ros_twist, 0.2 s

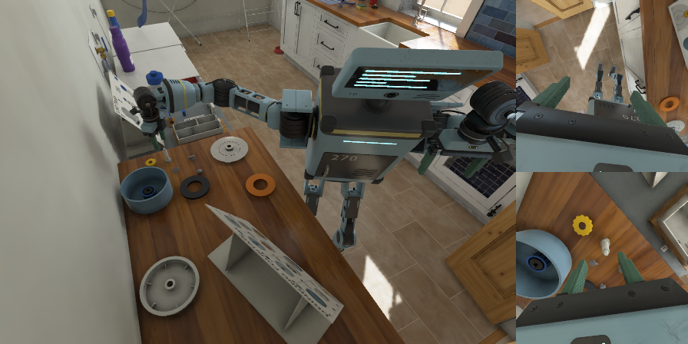R 24 -804 123, 1 0 -100, -100 7 -1, 55. L 319 147 345, 0 0 -100, 0 -100 0, 110. Base. Camera 845 -301 868, -67 -7 -73, -9 100 -1

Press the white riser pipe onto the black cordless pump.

right_twist: {linear: {x: -0.032, y: 0.003, z: -0.004}, angular: {x: 0.00, y: 0.00, z: 0.04}}
right_gripper: {position: 0.055}
left_twist: {linear: {x: 0.000, y: 0.000, z: 0.000}, angular: {x: 0.00, y: 0.00, z: 0.00}}
left_gripper: {position: 0.110}
cmd_vel: {linear: {x: 0.000, y: 0.000}, angular: {z: 0.00}}
